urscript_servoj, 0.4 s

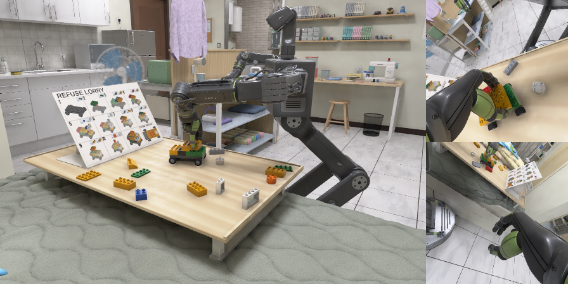R joints 79 122 -66 135 127 -66 -39, 235 -354 282, 0 0 -100, 64 77 0, 31, tips 15 24 125, 23 70 126, 6 70 125, -10 40 67, -22 39 60. L joints 95 67 -100 88 128 -81 -85, 423 329 187, -2 3 -100, 19 98 3, 58, tips 15 -9 125, 23 -81 125, 6 -81 125, -10 -43 56, -22 -42 51. Torso joints 304. Base. Camera 359 1440 529, 0 -96 -29, -100 0 0
servoj([1.3722, 2.1256, -1.1524, 2.3487, 2.2095, -1.1516, -0.6829]) # right
rq_move(174) # right
set_thumb([0.015, 0.024, 0.125]) # right
set_index([0.023, 0.070, 0.126]) # right
set_middle([0.006, 0.070, 0.125]) # right
set_ring([-0.010, 0.040, 0.067]) # right
set_little([-0.022, 0.039, 0.060]) # right
servoj([1.6579, 1.1724, -1.7528, 1.5278, 2.2326, -1.4156, -1.4875]) # left
rq_move(102) # left
set_thumb([0.015, -0.009, 0.125]) # left
set_index([0.023, -0.081, 0.125]) # left
set_middle([0.006, -0.081, 0.125]) # left
set_ring([-0.010, -0.043, 0.056]) # left
set_little([-0.022, -0.042, 0.051]) # left
set_torso([0.304])
set_base([0.000, 0.000, 0.0000])

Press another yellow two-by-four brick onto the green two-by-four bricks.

servoj([1.3717, 2.1246, -1.1516, 2.3487, 2.2090, -1.1516, -0.6817]) # right
rq_move(173) # right
set_thumb([0.015, 0.023, 0.125]) # right
set_index([0.023, 0.069, 0.125]) # right
set_middle([0.006, 0.069, 0.126]) # right
set_little([-0.021, 0.039, 0.060]) # right
servoj([1.6440, 1.1716, -1.7541, 1.5230, 2.2298, -1.4054, -1.4987]) # left
rq_move(141) # left
set_thumb([0.016, -0.043, 0.118]) # left
set_index([0.022, -0.064, 0.123]) # left
set_middle([0.005, -0.064, 0.121]) # left
set_little([-0.021, -0.042, 0.051]) # left
set_base([0.000, 0.000, -0.0001])
